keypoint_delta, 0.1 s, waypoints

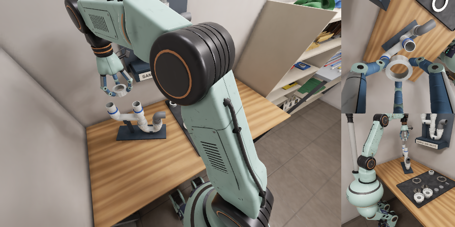R -221 333 411, 1 100 -1, 45 -1 -89, 51, tips 0 -31 146, 29 18 146, -30 18 146. Base. Camera 708, 0 78 63, 100 0 0

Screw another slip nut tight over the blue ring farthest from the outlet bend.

R454498481498499482499499517t500533483i459475472m543476471 B499500500
